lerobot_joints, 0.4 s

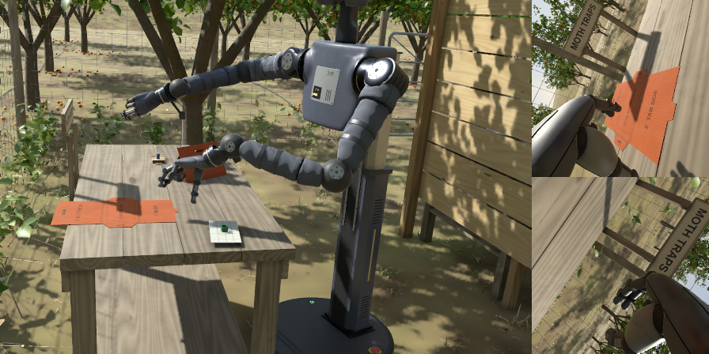R joints 8 79 -20 93 17 -36 -19, 555 -647 216, 36 -87 -34, 84 46 -28, 36, tips 15 22 125, 24 72 126, 6 72 125, -10 40 66, -21 39 60. L joints 34 10 -47 86 22 -49 -16, 610 -38 89, 45 1 -89, -49 84 -23, 96, tips 15 12 123, 24 -105 124, 6 -106 125, -10 -40 66, -21 -39 60. Torso joints 756. Base. Camera 1237 1400 616, -52 -80 -29, -85 53 7
{"right_j1.pos": 8.0, "right_j2.pos": 78.8, "right_j3.pos": -20.2, "right_j4.pos": 93.2, "right_j5.pos": 17.5, "right_j6.pos": -36.0, "right_j7.pos": -19.4, "right_grip.pos": 37, "right_thumb_x.pos": 14.6, "right_thumb_y.pos": 21.5, "right_thumb_z.pos": 124.5, "right_index_x.pos": 23.6, "right_index_y.pos": 71.9, "right_index_z.pos": 125.8, "right_middle_x.pos": 5.9, "right_middle_y.pos": 72.3, "right_middle_z.pos": 125.3, "right_ring_x.pos": -9.9, "right_ring_y.pos": 40.4, "right_ring_z.pos": 66.0, "right_little_x.pos": -21.5, "right_little_y.pos": 39.3, "right_little_z.pos": 59.7, "left_j1.pos": 33.8, "left_j2.pos": 10.3, "left_j3.pos": -46.7, "left_j4.pos": 86.5, "left_j5.pos": 21.6, "left_j6.pos": -48.5, "left_j7.pos": -16.3, "left_grip.pos": 100, "left_thumb_x.pos": 15.0, "left_thumb_y.pos": 12.3, "left_thumb_z.pos": 123.0, "left_index_x.pos": 23.9, "left_index_y.pos": -105.4, "left_index_z.pos": 124.4, "left_middle_x.pos": 5.9, "left_middle_y.pos": -106.1, "left_middle_z.pos": 125.3, "left_ring_x.pos": -10.0, "left_ring_y.pos": -40.0, "left_ring_z.pos": 66.1, "left_little_x.pos": -21.0, "left_little_y.pos": -39.2, "left_little_z.pos": 60.0, "t1.pos": 755.7, "forward.pos": 0.0, "left.pos": 0.0, "turn_left.pos": 0.0}

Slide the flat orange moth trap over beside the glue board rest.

{"right_j1.pos": 12.6, "right_j2.pos": 79.5, "right_j3.pos": -23.3, "right_j4.pos": 88.6, "right_j5.pos": 44.5, "right_j6.pos": -48.4, "right_j7.pos": -23.7, "right_grip.pos": 37, "right_thumb_x.pos": 14.6, "right_thumb_y.pos": 21.2, "right_thumb_z.pos": 124.5, "right_index_x.pos": 23.6, "right_index_y.pos": 72.0, "right_index_z.pos": 125.8, "right_middle_x.pos": 5.9, "right_middle_y.pos": 72.4, "right_middle_z.pos": 125.3, "right_ring_x.pos": -9.9, "right_ring_y.pos": 40.4, "right_ring_z.pos": 66.1, "right_little_x.pos": -21.2, "right_little_y.pos": 39.3, "right_little_z.pos": 59.8, "left_j1.pos": 43.2, "left_j2.pos": -1.2, "left_j3.pos": -55.0, "left_j4.pos": 64.0, "left_j5.pos": 23.4, "left_j6.pos": -43.4, "left_j7.pos": -26.0, "left_grip.pos": 100, "left_thumb_x.pos": 15.0, "left_thumb_y.pos": 11.9, "left_thumb_z.pos": 123.1, "left_index_x.pos": 23.6, "left_index_y.pos": -105.5, "left_index_z.pos": 124.3, "left_middle_x.pos": 5.5, "left_middle_y.pos": -106.2, "left_middle_z.pos": 125.3, "left_ring_x.pos": -10.2, "left_ring_y.pos": -40.3, "left_ring_z.pos": 66.8, "left_little_x.pos": -21.3, "left_little_y.pos": -38.9, "left_little_z.pos": 60.8, "t1.pos": 755.9, "forward.pos": 0.2, "left.pos": 0.0, "turn_left.pos": 0.0}
